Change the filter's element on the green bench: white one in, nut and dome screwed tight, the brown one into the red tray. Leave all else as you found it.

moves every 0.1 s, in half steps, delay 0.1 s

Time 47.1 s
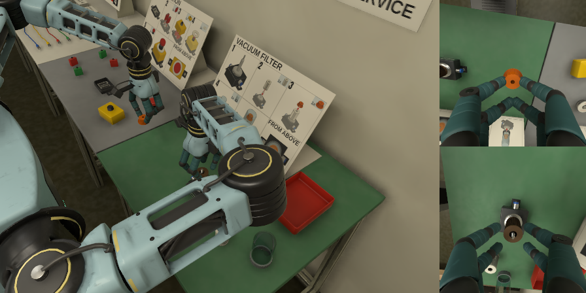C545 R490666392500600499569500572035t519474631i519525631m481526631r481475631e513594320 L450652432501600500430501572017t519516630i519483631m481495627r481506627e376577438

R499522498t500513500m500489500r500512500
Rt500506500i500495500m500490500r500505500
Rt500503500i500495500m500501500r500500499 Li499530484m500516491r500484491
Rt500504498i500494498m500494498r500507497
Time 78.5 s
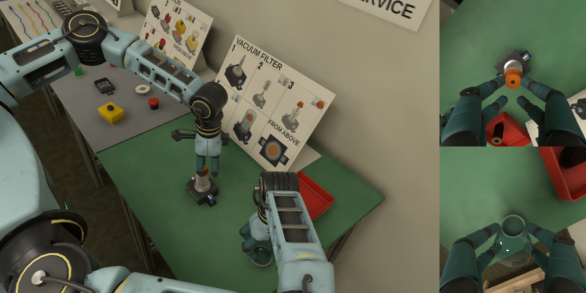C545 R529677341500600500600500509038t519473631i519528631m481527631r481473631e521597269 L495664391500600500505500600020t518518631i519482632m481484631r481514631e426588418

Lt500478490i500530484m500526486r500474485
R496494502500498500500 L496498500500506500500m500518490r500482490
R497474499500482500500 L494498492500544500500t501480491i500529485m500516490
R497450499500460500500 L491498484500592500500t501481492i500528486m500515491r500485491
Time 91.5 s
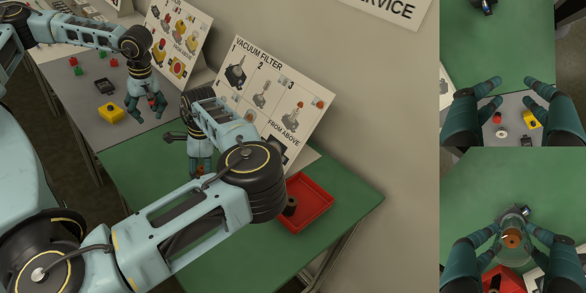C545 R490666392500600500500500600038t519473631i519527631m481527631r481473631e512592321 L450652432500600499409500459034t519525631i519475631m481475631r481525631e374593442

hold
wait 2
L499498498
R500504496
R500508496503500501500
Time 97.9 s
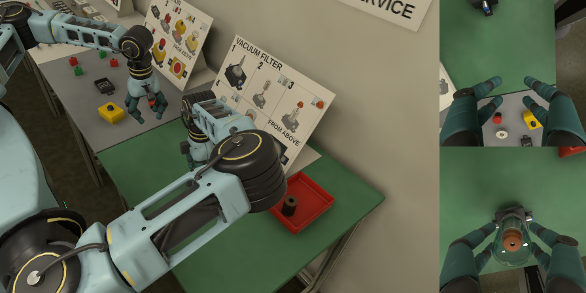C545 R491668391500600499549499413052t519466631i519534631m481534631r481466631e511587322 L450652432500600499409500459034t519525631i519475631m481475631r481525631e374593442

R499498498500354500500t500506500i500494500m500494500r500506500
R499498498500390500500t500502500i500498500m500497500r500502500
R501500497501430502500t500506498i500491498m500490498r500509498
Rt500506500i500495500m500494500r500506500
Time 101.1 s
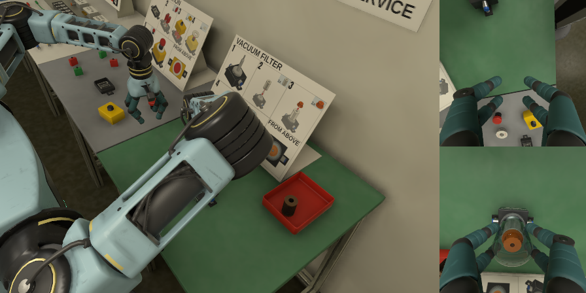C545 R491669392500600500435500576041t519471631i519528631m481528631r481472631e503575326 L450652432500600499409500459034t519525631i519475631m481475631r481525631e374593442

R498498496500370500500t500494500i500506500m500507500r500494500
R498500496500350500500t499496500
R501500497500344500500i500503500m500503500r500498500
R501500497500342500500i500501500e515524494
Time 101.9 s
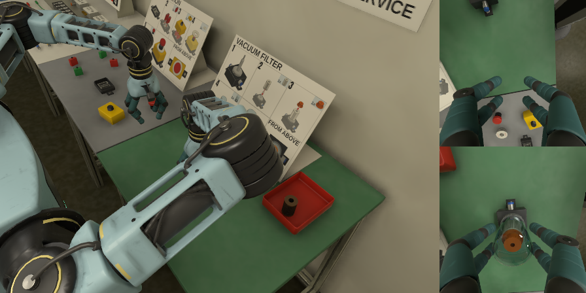C545 R491668391500600500415500447052t518466631i519534631m481534631r481466631e508582324 L450652432500600499409500459034t519525631i519475631m481475631r481525631e374593442

R501500497502342499500
R501498497502342499500
R498498496500342500500
R498500496500342500500e506516498
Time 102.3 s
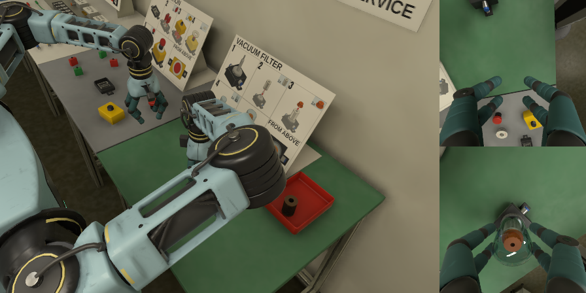C545 R490668391500600500495500400052t518466631i519534631m481534631r481466631e510586322 L450652432500600499409500459034t519525631i519475631m481475631r481525631e374593442

R501500497500342500500
R501500497500342500500
R501498497500344500500
R499498498500350500500t500506500i500494500m500494500r500506500
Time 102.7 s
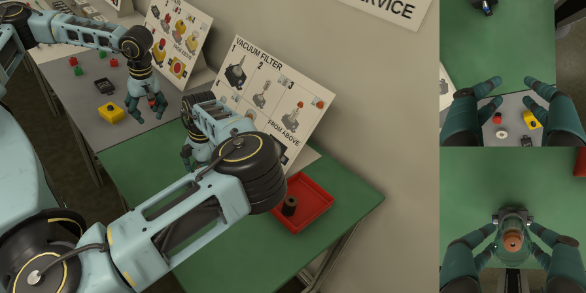C545 R490669391500600500564500423052t518466631i519534631m481534631r481466631e511588322 L450652432500600499409500459034t519525631i519475631m481475631r481525631e374593442

R498500496500386500500t500501500i500498500m500498500r500502500
R499500498500428500500t500505500i500491499m500491499r500509499
Rt500504500i500495500m500495500r500505500
Ri500495500m500495500
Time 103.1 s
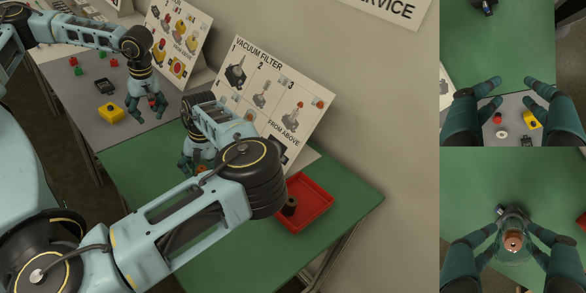C545 R490669391500600500599499483044t518469631i519530631m481529631r481471631e512590321 L450652432500600499409500459034t519525631i519475631m481475631r481525631e374593442

Rt500500501i500499500m500500501r500500501
Rt500504499i500491498m500492498r500508498
Rt500510498i500484496m500484496r500516496
Rt500513497i500479494m500479494r500521494
R498498496501508502500t500512497
R498498496501546502500
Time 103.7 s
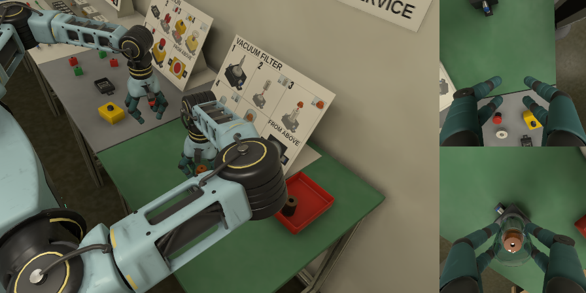C545 R491669391500600500599500486040t518472631i519528631m481527631r481473631e512591321 L450652432500600499409500459034t519525631i519475631m481475631r481525631e374593442

R498498496500590500500e496488502
R498498496500628500500
R498498496500644500500
R498498496502652499500
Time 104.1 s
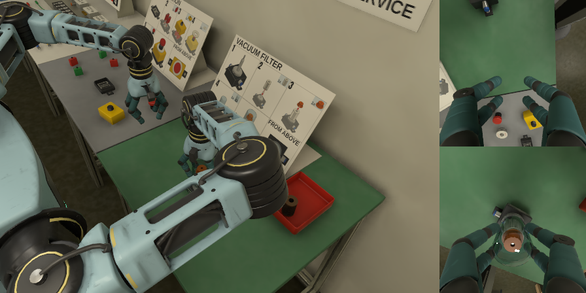C545 R491669391500600500587500451039t519472631i519527631m481526631r481473631e511589321 L450652432500600499409500459034t519525631i519475631m481475631r481525631e374593442

R498498496502654499500e492482506
R498498496500654500500
R498498496500654500500
R498498496500654500500
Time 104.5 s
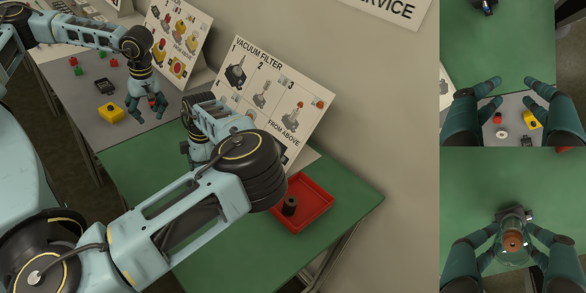C545 R490669391500600500524500403039t519472631i519527631m481526631r481473631e510587322 L450652432500600499409500459034t519525631i519475631m481475631r481525631e374593442

R498498496500654500500
R498498496500654500500e487478510
R500498496500654500500
R500498496500654500500
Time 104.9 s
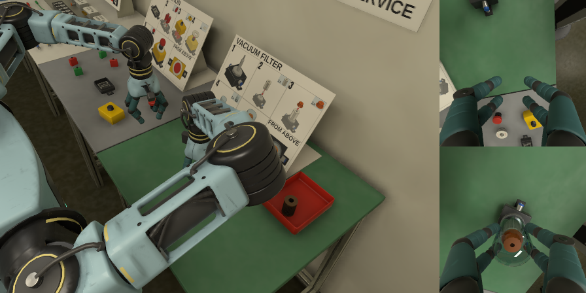C545 R490669391500600500453500412039t519472631i519527631m481526631r481473631e509584323 L450652432500600499409500459034t519525631i519475631m481475631r481525631e374593442

R500498496500652500500
R500498496500642500500
R500498496500628500500
R500498496500610500500
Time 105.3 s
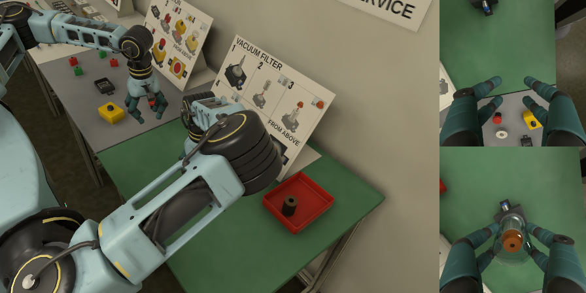C545 R490669392500600500401500485039t519472631i519527631m481526631r481473631e507580324 L450652432500600499409500459034t519525631i519475631m481475631r481525631e374593442

R500498496500594500500
R498498496500576500500
R498498496500560500500
R498498496500540500500
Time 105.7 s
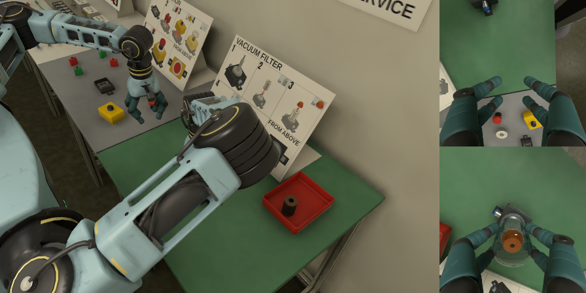C545 R490669392500600500406500534038t519472630i519526631m481526631r481473631e505578325 L450652432500600499409500459034t519525631i519475631m481475631r481525631e374593442

hold
hold
Ri500484495
hold
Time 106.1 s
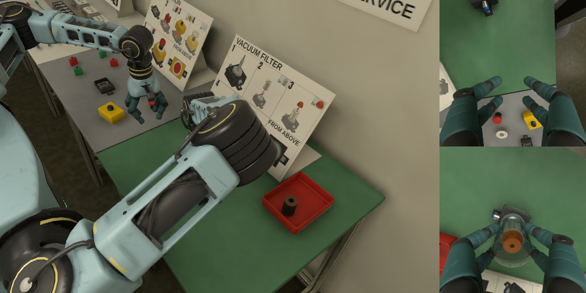C545 R490669392500600500414500551037t518472630i519525630m481526631r481474631e505577325 L450652432500600499409500459034t519525631i519475631m481475631r481525631e374593442

hold
R500496496t500506499i500492498m500490498r500510498
Rt500499500i500499500m500501500r500501500
R500494496t500498500i500502500m500502500r500498500
R498490496t500499500i500501500m500501500r500499500
R498468496t500498500i500502500m500501500r500498500
R498440496t500496500i500505500m500504500r500496500
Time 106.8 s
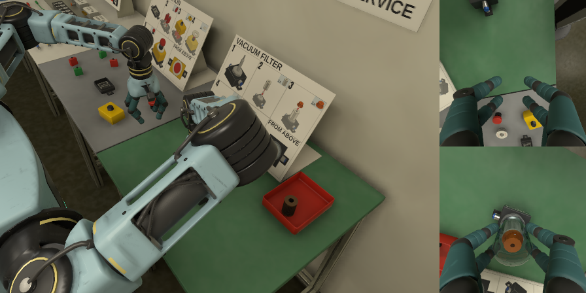C545 R490668391500600500415500553041t518471631i519528631m481529631r481471631e505577325 L450652432500600499409500459034t519525631i519475631m481475631r481525631e374593442

R499412494t500484501i500519500m500518500r500482500
R501400487t500495500i500508500m500508500r500492500
R499410463500498500500t500486500i500516500m500515500r500485500
R500428435t500489500i500512500m500511500r500489500
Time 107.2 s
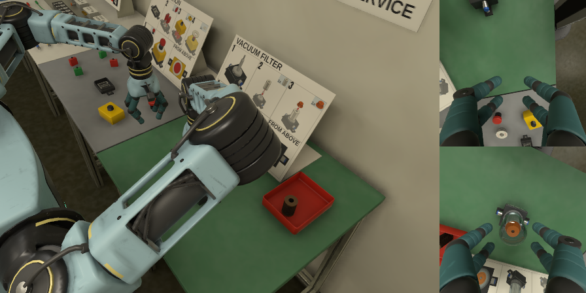C545 R490655391500600500416500554062t518461631i519539631m481540631r481460632e505572321 L450652432500600499409500459034t519525631i519475631m481475631r481525631e374593442

R500442400i500511500e516450410
R501452376500496500500
R501458371
R499466381498496501500
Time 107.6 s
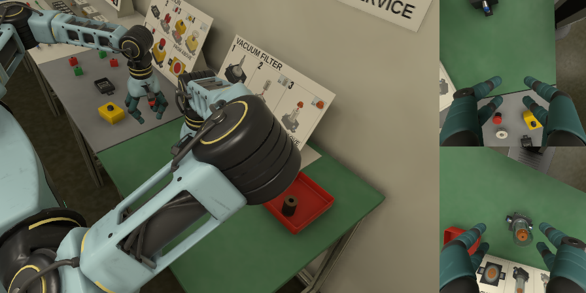C545 R491646376500600501415500552084t518450631i519550631m481550632r481450632e507564308 L450652432500600499409500459034t519525631i519475631m481475631r481525631e374593442

R499476407
R498484435
R499492463
R498496481
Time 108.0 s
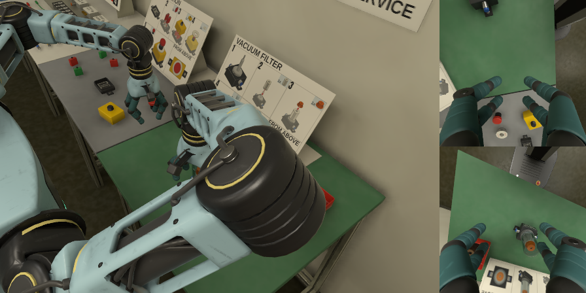C545 R491642363500600501414499551085t518450631i519550631m481550632r481450632e509560293 L450652431500600499409500459034t519525631i519475631m481475631r481525631e374593442

hold
hold
hold
hold
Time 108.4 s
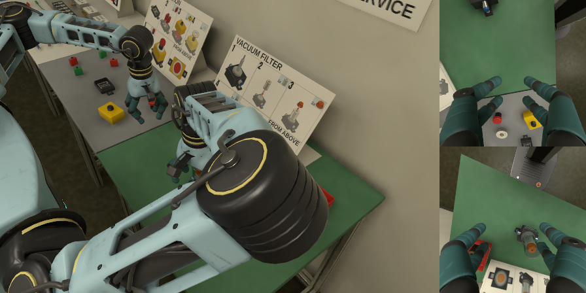C545 R491642361500600500414500551085t518450631i519550631m481550632r481450632e509560291 L450652432500600499409500459034t519525631i519475631m481475631r481525631e374593442

hold
hold
hold
hold
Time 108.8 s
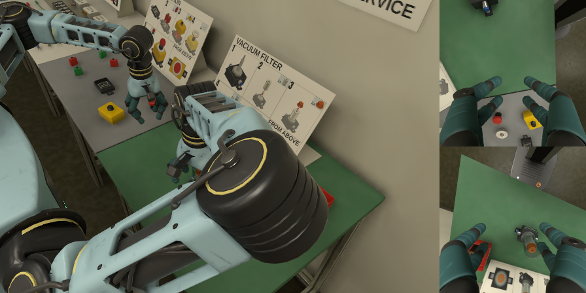C545 R491642361500600500414500551085t518450631i519550631m481550632r481450632e509560291 L450652432500600499409500459034t519525631i519475631m481475631r481525631e374593442

hold
hold
hold
hold
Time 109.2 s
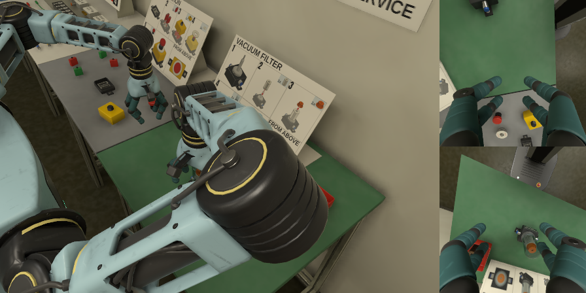C545 R491642361500600500414500551085t518450631i519550631m481550632r481450632e509560291 L450652432500600499409500459034t519525631i519475631m481475631r481525631e374593442

done
